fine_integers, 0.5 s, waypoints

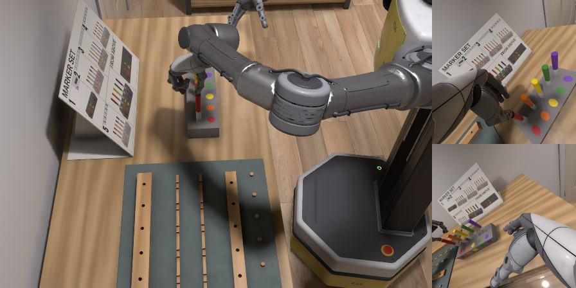R 526 -187 138, -2 90 -43, 91 -16 -38, 104, tips 9 -10 133, 25 112 135, 6 113 135, -11 113 131. L 656 154 172, -8 1 -100, -98 19 8, 25, tips 15 -30 134, 26 -71 136, 7 -71 135, -11 -43 71. Base. Camera 460 1104 1145, 8 -62 -78, -99 -13 0
52619,-18728,13847,-17436,-11406,-7040,10370,876,-998,13307,2484,11227,13491,647,11270,13534,-1136,11310,13134,65629,15389,17179,19630,-23843,-869,2493,1516,-2984,13406,2600,-7109,13571,723,-7085,13496,-1066,-4345,7088,0,0,0

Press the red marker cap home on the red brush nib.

52614,-18693,13926,-17443,-11417,-7043,10370,877,-993,13308,2491,11221,13493,655,11266,13535,-1140,11305,13136,65511,15435,18050,19712,-23945,-754,2448,1490,-3073,13391,2598,-7117,13574,720,-7091,13494,-1066,-4331,7025,9,-3,4
